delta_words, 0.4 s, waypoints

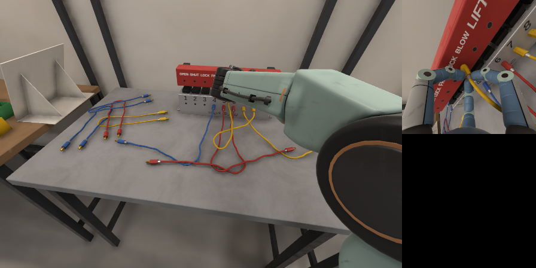R 98 291 621, 13 43 89, -6 90 -43, 9, tips 0 -16 133, 10 8 136, -8 4 134. Base. Camera 1318, 0 66 75, 100 0 0

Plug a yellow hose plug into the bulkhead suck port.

R left 1 up 1 near 3 tipaway 0 open 25t500491501i513505496m485509498 B500500500
